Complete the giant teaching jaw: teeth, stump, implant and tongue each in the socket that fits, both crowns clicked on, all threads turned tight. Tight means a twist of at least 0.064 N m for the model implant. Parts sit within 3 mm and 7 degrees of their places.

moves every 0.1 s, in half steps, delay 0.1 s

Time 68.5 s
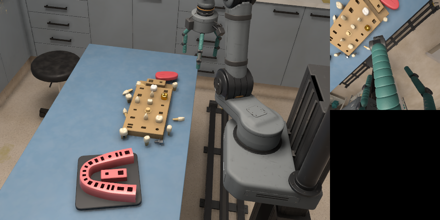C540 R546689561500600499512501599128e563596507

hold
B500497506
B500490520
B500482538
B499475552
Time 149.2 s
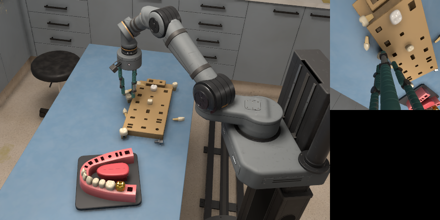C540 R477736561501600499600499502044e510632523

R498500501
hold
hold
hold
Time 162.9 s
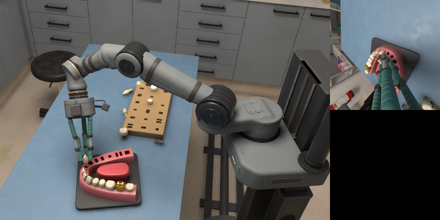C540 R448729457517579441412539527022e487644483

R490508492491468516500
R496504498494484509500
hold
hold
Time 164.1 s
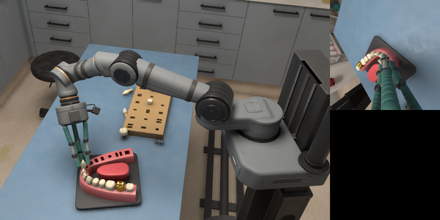C540 R446732455523580445405530503022e482652482

R500508500503500501500
R499506498516500506500
R501508497528500513500e519454439
R502506496536500514500e527446425
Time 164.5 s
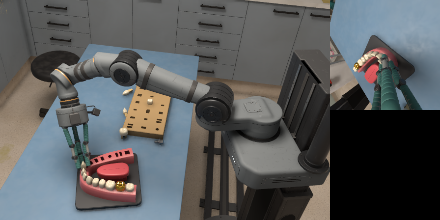C540 R445735455521584451404527505022e482651480

R503506498538500513500
R501504502536498514500
R501506502535498513500
R501504497535500513500
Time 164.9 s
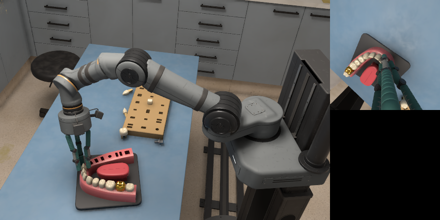C540 R446736455511596474402514510022e489640465

R502502499535500513500
R500500500523500509500
R500500500
hold
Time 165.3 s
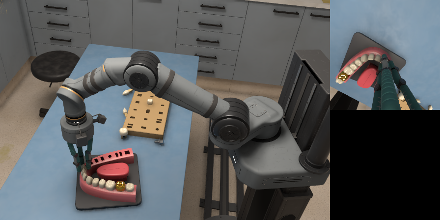C540 R446736454503600493401503513022e495634453

hold
R501500502502506499500
R501500502502512499500
hold
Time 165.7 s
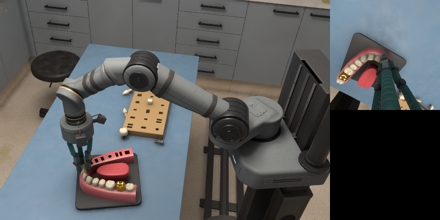C540 R446736454503600493401504515022e495634453

hold
R501500502500502500510
R501500502500502500507
hold
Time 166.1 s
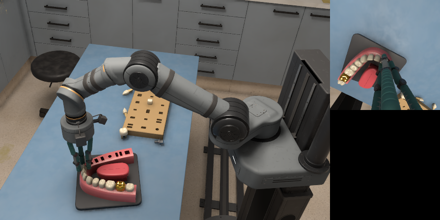C540 R446736455503600493402504518026e495634453

hold
R499498498
R498478501
R502456506500502500529
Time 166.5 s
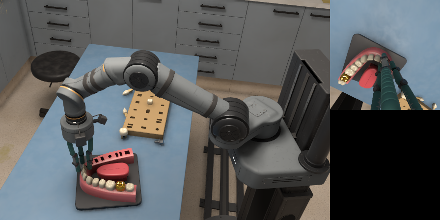C540 R446736454503600493402504518029e495634453

R520448516502522499500
R542454527503542498500
R568468544502556496500
R589480558504564495500
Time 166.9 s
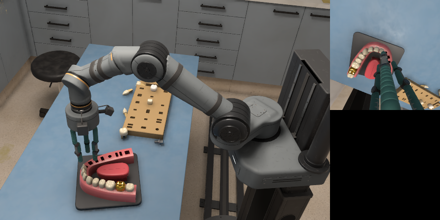C540 R452726459502600494408504538045e501626453

R598490564504564495500
R598498564505560497500e566468516
R599506566505560497500e561480519
R601512565504560495500
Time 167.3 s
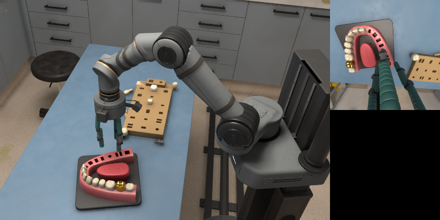C540 R472724473501600495435504576058e515617457

R598516564504558495500
R599524566505558497500
R595532564505558497500
R592540559503558498500
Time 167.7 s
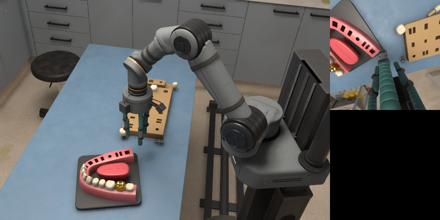C540 R493728487501600497473503596058e527613463

R576548550503554498500
R561552541503548498500
R537550526503538498500
R519544514503526498500
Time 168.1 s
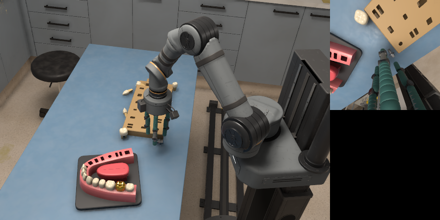C540 R508738497501600499512501599058e532616471

R508528504502514499500
hold
R501500502
hold
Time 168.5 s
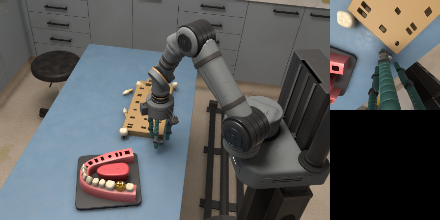C540 R510743497501600499521501598058e532619475

R498504501
R498522501501500502500
R501538502
R501532502
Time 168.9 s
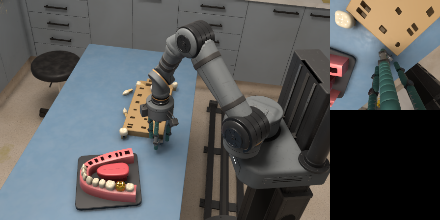C540 R510746498501600500521500598058e531620475

R498516501500500500460
R500506500500500500460
R500502500501500502460
R500500500500500500460
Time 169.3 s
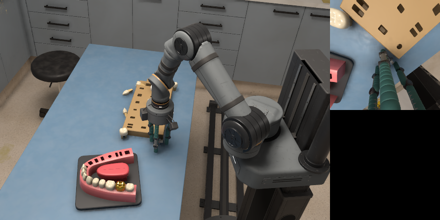C540 R510750498500600500521500598051e529623477

R500500500500500500460
R500500500500500500460
R502500499500500500460
hold
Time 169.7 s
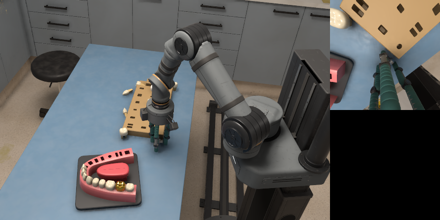C540 R510750498500600500521500598046e530623477

hold
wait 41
R500498500
R500488500
R500474500e514486486
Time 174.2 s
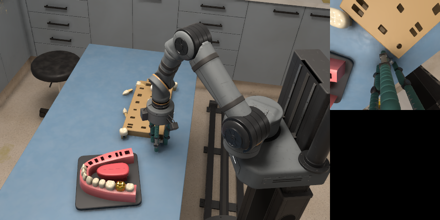C540 R510749498500600500521500598045e530623477

R498448501
R494424502
R483402507
R471392514499502498500
